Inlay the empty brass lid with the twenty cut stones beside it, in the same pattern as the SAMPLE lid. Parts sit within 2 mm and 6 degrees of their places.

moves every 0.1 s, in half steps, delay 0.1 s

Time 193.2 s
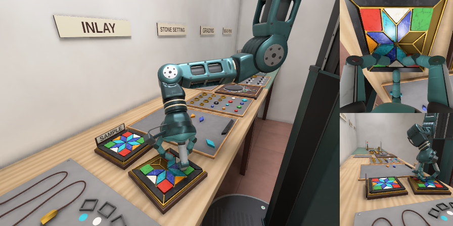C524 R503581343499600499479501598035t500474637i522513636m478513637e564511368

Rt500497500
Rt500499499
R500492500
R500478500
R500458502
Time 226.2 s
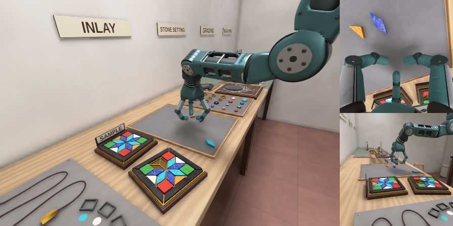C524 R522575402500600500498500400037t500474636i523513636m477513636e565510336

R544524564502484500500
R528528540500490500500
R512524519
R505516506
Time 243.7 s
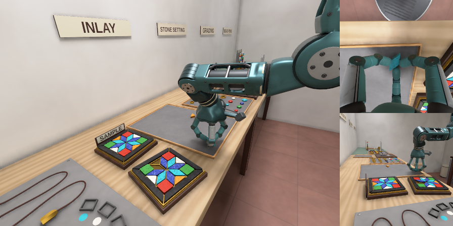C524 R530582367500600500409500458019t500479637i514508636m487508636e570511327

R444482463502470502500i495495496m505495496
R436484456502466502500i496495496m505495496
R429488452502464502500i496495496m505494496
R427492451502464504500i496495496m505494496
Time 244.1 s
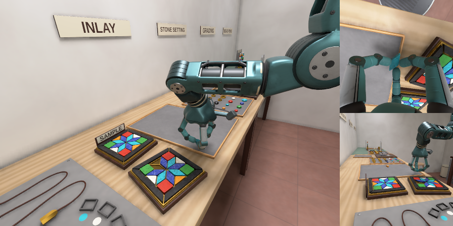C524 R518578359499600502421500439019t500479637i514508636m487508636e568511326

R425494449502466504500i496495496m505494496
R425498449502468504500i496495497m505494496
R425500449502470504500i496495497m504494496
R427502451502472502500i496495497m504494496
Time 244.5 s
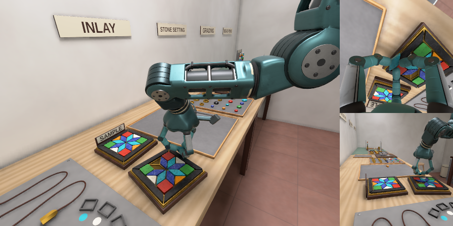C524 R503577349496600504437500422019t500479637i514508636m487508636e560510325

R431502454502474502500i496494497m504494496
R440502459502478502500i496494497m504494496
R455502468500484502500t500508494i497494496m504494496
R470502479500490502500i497494496m504494496
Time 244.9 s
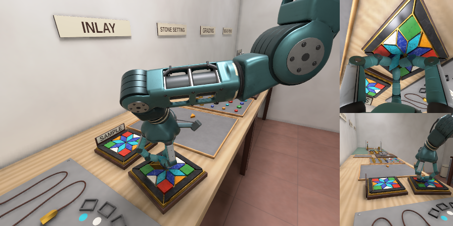C524 R489578340494600505452502412018t500479637i514508636m487508636e550507323

R485502491i497494496m504494496
Ri497494497m504494496
R500500500i497494497m504494496
Ri497494497m503494496
Ri497494497m503494496
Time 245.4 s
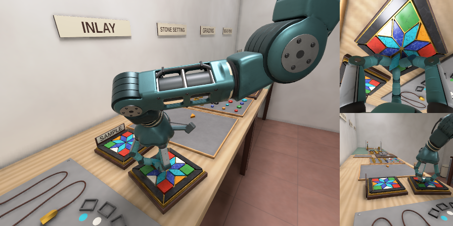C524 R486578338493600505454501411019t500479637i514508636m487508636e547506322

Ri497494497m503494497
Ri497494497m503494497
Ri497494497m503494497
Ri498494497m503493497
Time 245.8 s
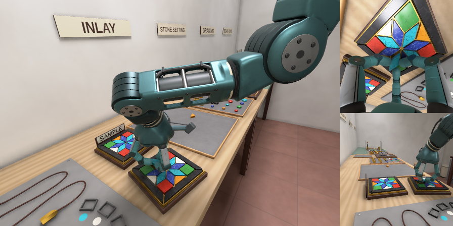C524 R486578338493600505454501411019t500479637i514508636m487508636e547506322

Ri498494497m503493497
R500502500500498500500i498494497m503494497
R500508500i498494497m503493496
R502514500498498500500i498494497m503493496
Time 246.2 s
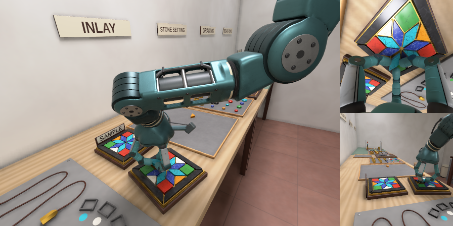C524 R486578338493600505455501411019t500479637i514508636m487508636e547506322

R500514500i498494497m503493496
R500508500i498494497m503493496
R502502498i498494497m503493497
R506502497i498494497m503493497
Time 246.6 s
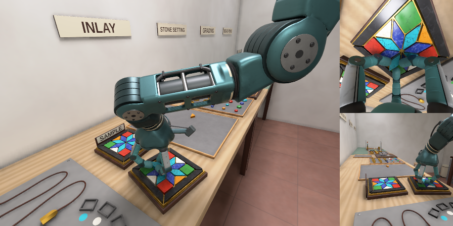C524 R486581338493600504456500410019t500479637i514508636m487508636e546506322

R504502498497500494500i498494497m503493496
R500502500495500490500i498494497m503493496
R498502500495500488500i498494497m503493496
R498502500495500490500i498494497m503493496
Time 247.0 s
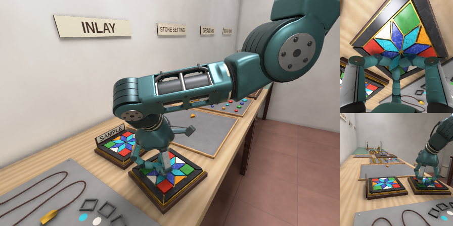C524 R487581337496600502456501410019t500479637i514508636m487508636e545505322

R498500500i498494497m503493496
Ri498494497m503493497
R500500500i498494497m503493497
Ri498494497m503493497
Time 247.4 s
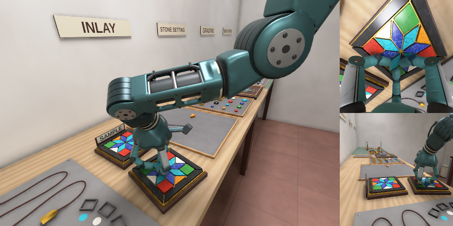C524 R487581337501600500455500410019t500479636i514508636m487508636e542504322

Ri498494497m503493496
Ri498494497m503493496
Rt500506496i498496498m502495497
Rt500502499i499498499m501498499
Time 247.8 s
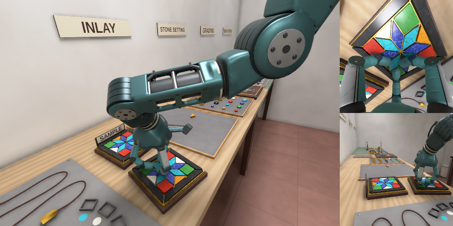C524 R487581337501600500456500410019t500479636i514508636m487508636e542504322

Rt500499500i501500500m499500500
Rt500498500i501501500m499501500
Rt500498500i502501500m498501500
Rt500497500i503502500m497502500
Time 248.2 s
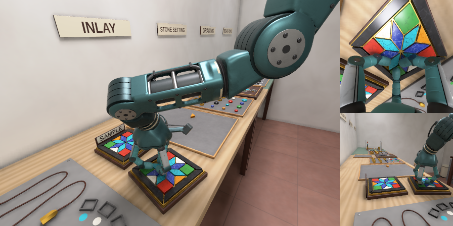C524 R487581337501600500456500410020t500478636i514508636m486508636e542504322

Rt500496500i503502500m497502500
Rt500497500
hold
hold
hold
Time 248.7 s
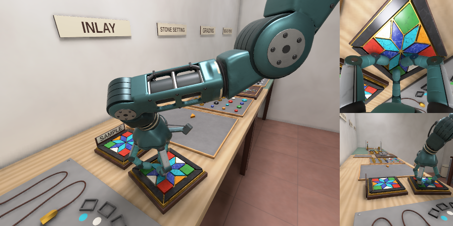C524 R487581337501600500456501410028t500474636i518510636m483510636e542504322

R500494500
R500488500
R502480502500502500500t500502500i502501500m497502500
R502472504500504500500t500503500
R503472508500510502500t500503500
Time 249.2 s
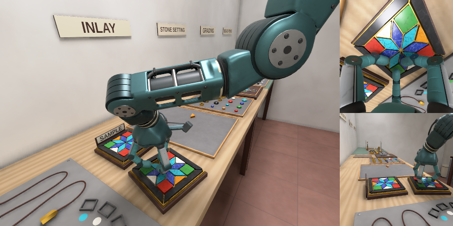C524 R487579337501600500455501411028t500474636i518510636m482510636e543505322

R505478512501518506500
R510488519501530512500
R515494527502542520500
R517494535503554528500
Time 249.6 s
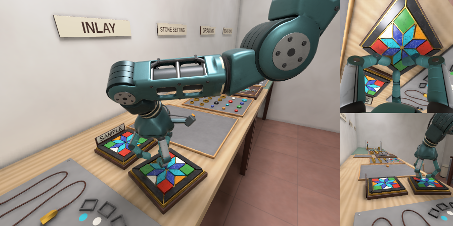C524 R488574340496600501444499417029t500477636i519511636m480512636e545506324

R522492540501562532500
R525488548497574534500
R527488554493582535500
R528488560489590533500
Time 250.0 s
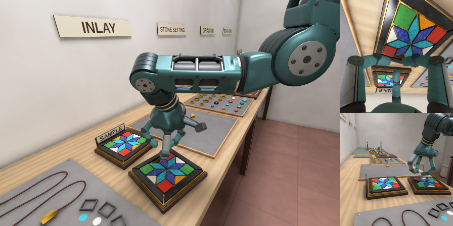C524 R492573348476597507416483448029t500477636i519511636m480512636e556509326

R528490564485594532500
R528492568481598528500
R528496568476598524500
R528500568472598519500
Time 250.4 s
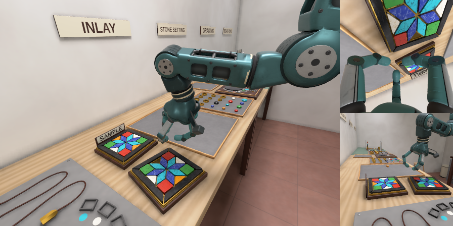C524 R497570361463591518409461512029t500477636i519511636m480512636e563510328

R529502570469598513500
R527504570467598507500
R527508570464600503500
R527512570464600499500
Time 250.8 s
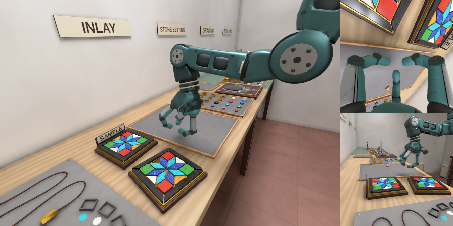C524 R503571376469592523445463575029t500477636i519511636m480512636e563510334

R527512572463602493500
R527512572463600487500
R527510572464602485500
R529506572471602487500
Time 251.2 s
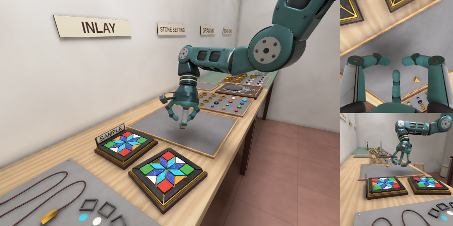C524 R509573390487598514510487599029t500477636i519511636m480512636e558506347

R529502570477600490500
R528500568485600493500
R530498565494598497500
R528498564500594498500
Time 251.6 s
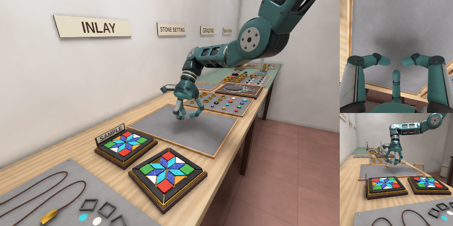C524 R515574404500600500573500568029t500477636i519511636m480512636e558501359

R526500562502588500500
R523500556502580500500
R523500550502570500500
R518500543502560500500
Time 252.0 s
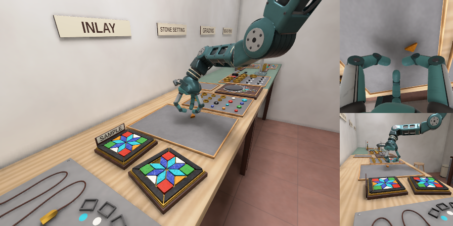C524 R520574417500600500599500511029t500477636i519511636m480512636e562502360

R515502535502550500500
R512510525500538500500
R510518519500528500500
R505526514502518500500
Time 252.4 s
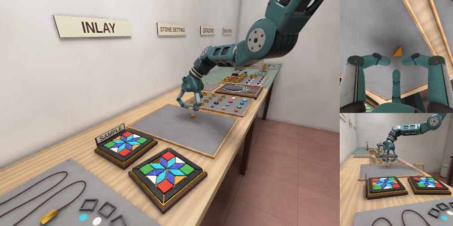C524 R524575425500600500597500474029t500477636i519511636m480512636e563502360

R503528508502510500500
R500524504
R500516502500502500500
R500510500
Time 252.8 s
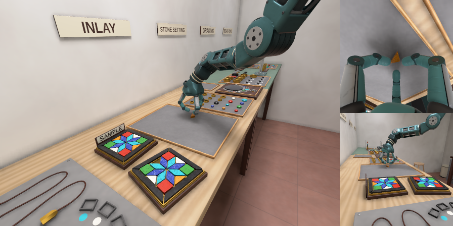C524 R524580427500600500594500466029t500477636i519511636m480512636e562501362

hold
hold
hold
hold
R500512498t500505500i496498500m504498500
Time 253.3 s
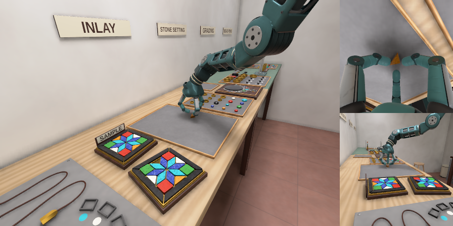C524 R524581427500600500594500465029t500477636i519511636m480512636e562501363

R500522498500498500500
R500520498t500505500i496498500m504498500
R500510500t500504500i496498500m504498500
Rt500503500i496498500m504498500
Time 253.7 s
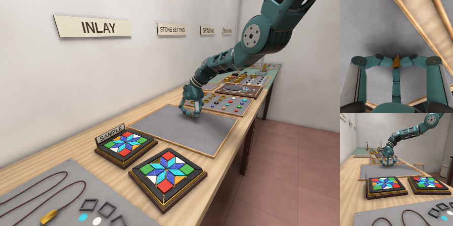C524 R524585427500600500594500466020t500482636i516509636m484509636e562500364

Rt500503500i496498500m504498500
Rt500504500i496498500m504498500
Rt500504500i496498500m504498500
Rt500501499i498499499m502499499
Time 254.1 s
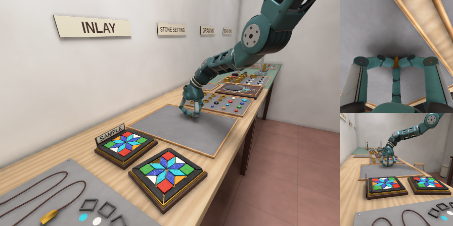C524 R524585427500600500594500466013t500485637i512507637m487508637e562500364

Rt500503496i494497495m506497495
Rt500506494i490495492m510495492
Rt500507495i490494492m510494492
hold
hold
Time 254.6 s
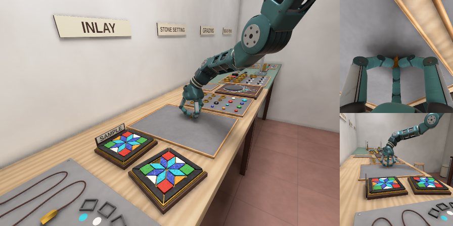C524 R524585426500600500594500466013t500485636i512507637m487507637e562500364

hold
R500498500
R500494500
R500488500
R500484500502498500500
R498484498502494500500
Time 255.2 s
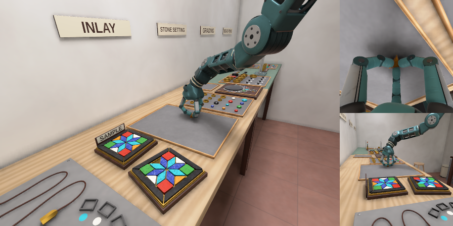C524 R525584426500600500594500466013t500485636i512507637m487507637e562500363

R495484492500488500500
R495486490500482500500
R495488486500474502500
R493490485500468502500
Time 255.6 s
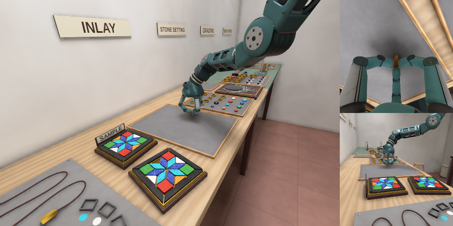C524 R524581425500600501596500473013t500485636i512507637m487507637e562501362

R492492483500466500500
R490494483500464500500
R490496481500464500500
R490498481500464500500
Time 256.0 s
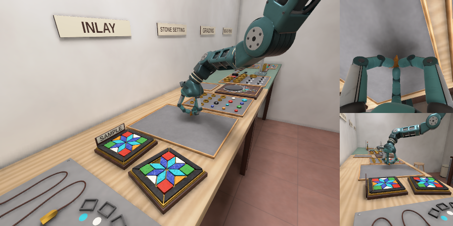C524 R522579422499600501600501497013t500485636i512507637m487507637e562501362

R492498481500464500500
R492498481500464500500
R492498481500464500500
R492498481500464500500
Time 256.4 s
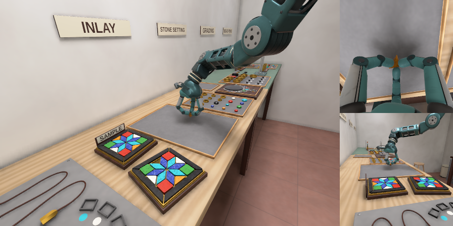C524 R521579418499600501597501523013t500485636i512507637m487507637e561500363

R492498483500464500500
R490498483500464500500
R490498483500464500500
R492498481500462500500
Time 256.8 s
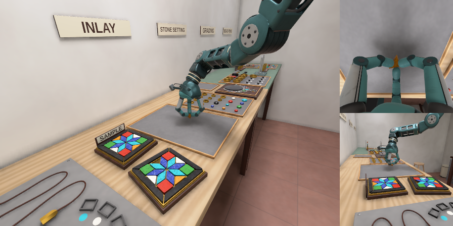C524 R519578414499600502588500547013t500485636i512507637m487507637e559499364

R492498481500462500500
R492498481500464500500
R492498481500464500500
R492498481500464500500
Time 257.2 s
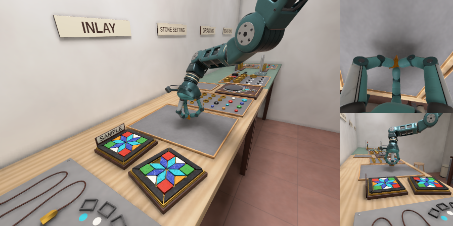C524 R517578410498600502573500569013t500485636i512507637m487507637e557498365

R490498481502464500500
R490498481502464498500
R492498481502462498500
R492498483500462500500
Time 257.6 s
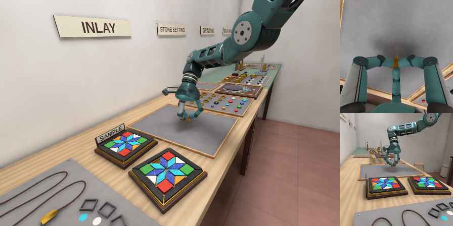C524 R515577406498600502552499585013t500485636i512507637m487507637e555497365

R492500483500464500500
R490498483500464500500
R492498481502464498500
R492498481502462500500
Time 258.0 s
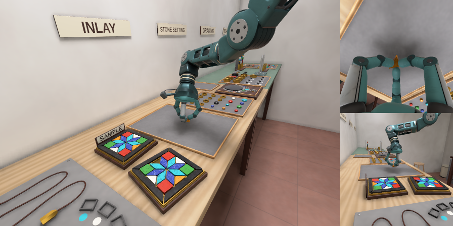C524 R514577402498600502528499596013t500485636i512507637m487507637e552496365

R492498479502462500500
R490498481504464502500
R492498481506464503500i490493492m510493492
R494498480511464505500
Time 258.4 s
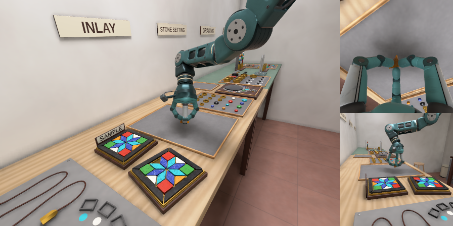C524 R512577398497600504501496600013t500485636i512507637m487507637e549497363

R494496482513466507500
R494496482515468507500
R494494482517468508500
R492496481517468508500
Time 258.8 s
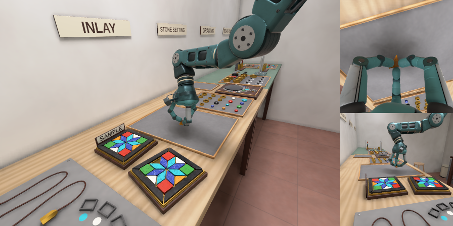C524 R510576395491599511477487597013t500485636i512507637m487507637e551501355

R492496481515466507500
R492498483514466505500
R494498482514466503500
R492498483514466501500
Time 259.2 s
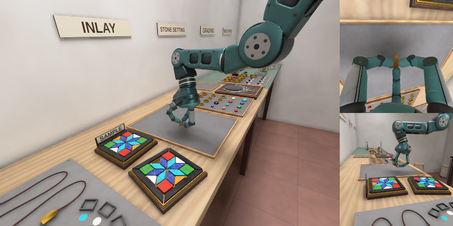C524 R509575391482597518456475586013t500485636i512507637m487507637e555505347

R492496483512468499500i490493492m510493492
R492496483510470499500i490493492m510493492
R495498486508474499500i490493492m510493492
R495498490508480499500t500507496i490493492m510493492
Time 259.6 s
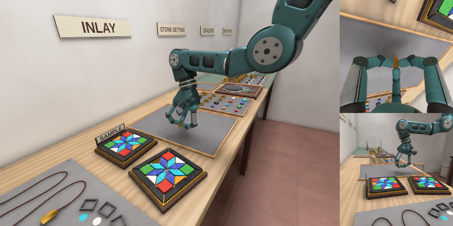C524 R507574388477595522438468571013t500485636i512507637m487507637e556507342

R497500494504488498500i490493492m510493492
R500500496502492498500i490493492m510493492
R500500498i490493492m510493492
Ri490493492m510493492
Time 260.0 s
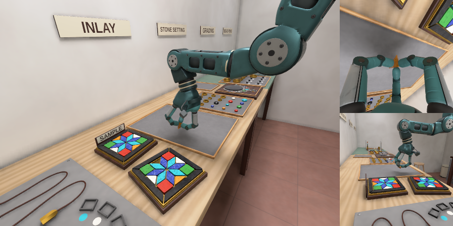C524 R506574386476594523430467563013t500485637i512507637m487507637e557507341

Ri490493492m510493492
Ri490493492m510493492
Ri490493492m510493492
R498500500500498500500i490493492m510493492
R498500498502494500500i490493492m510493492
R497500494504490498500i490493492m510493492
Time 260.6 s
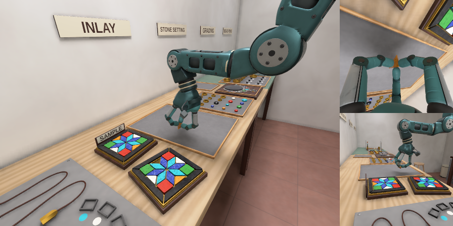C524 R506574386475594522429467562013t500485637i512507637m487507637e557507340

R497500490504484496500i490493492m510493492
R495500488504478496500i490493492m510493492
R493500487505472493500i490493492m510492492
R492500483505468491500i490493492m510492492
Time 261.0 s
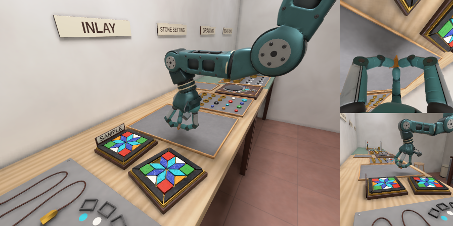C524 R505574384475594522421467552013t500485637i512507637m487507637e557508339

R492502483505466487500i490493492m510492492
R492502483503464488500i490493491m510492491
R490502483503464488500i490493491m510492491
R490502483501466488500i490493492m510492492
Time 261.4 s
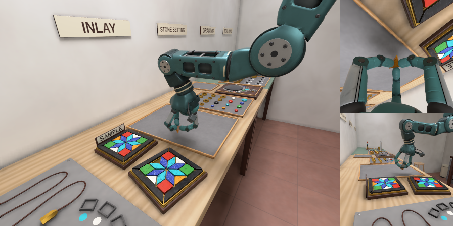C524 R504575381478596519408473529013t500485637i512507637m487507637e555508338

R490502483501466486500i490493492m510492492
R492502483501464486500i490492492m510492492
R490502483501464488500i491492492m510492492
R490502483499464488500i491492491m510492491
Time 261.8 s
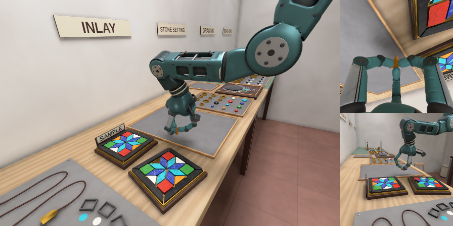C524 R502575377483597515402482504013t500485637i512507637m487507637e552507337

R490500483499466488500i491492491m510492491
R492502483499466486500i491492492m510492492
R493502485497466486500i491492492m510492492
R491502485497464488500i491492492m510492492
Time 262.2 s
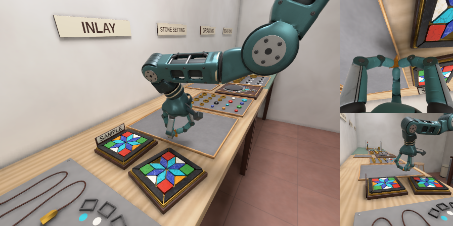C524 R500576373489599510402491480013t500485637i512507636m487507637e549506336

R490502483499464490500i491492492m510492492
R492504483499464492500i491492492m510492492
R492502483499464494500i491492492m510492492
R492500483501464494500i491492492m509492492
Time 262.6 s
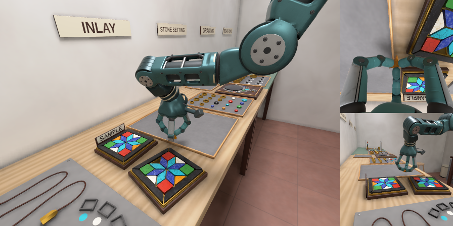C524 R499576370494600506410497456013t500485637i512507636m487507637e547505335

R490500481502462496500i491492492m509492492
R492500481502462498500i491492492m509492492
R492502483502462500500i491492492m509492492
R492502483502464500500i491492492m509492492
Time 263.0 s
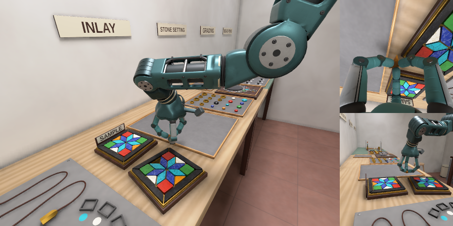C524 R497576366495600506426500433013t500485637i512507636m487507637e548506332

R492500483504464498500i491492492m509492492
R492500481504462498500i491492492m509492492
R492500481502462498500i491492492m509492492
R490500481502462500500i491492492m509492492
